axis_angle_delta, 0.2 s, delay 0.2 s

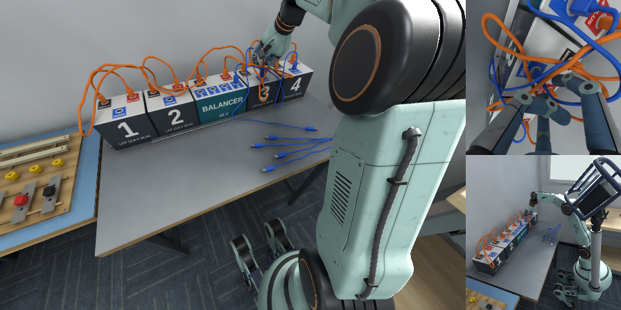R 608 -181 173, 46 0 -89, 89 -1 46, 33, tips 0 28 102, 20 12 146, -19 11 147. Base. Camera 87 180 448, 54 -24 -81, -41 -91 0

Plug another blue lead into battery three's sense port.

position: 0.1 0.0 0.2; rotation: 0.03 0.95 0.31 2.0; gripper: 3.4; thumb: 0.0 0.0 -0.1; index: 0.1 0.0 0.1; middle: -0.1 0.0 0.1
base: 0.0 0.0 0.0
